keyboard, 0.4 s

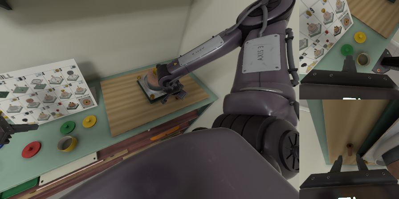R 194 507 403, 44 80 41, -69 0 73, 42. L -498 420 151, 27 87 42, 84 0 -54, 0. Base. Head -27 54. Camera 1436, 0 82 58, 100 0 0

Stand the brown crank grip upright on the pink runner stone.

R> a1 f5 q3 l1
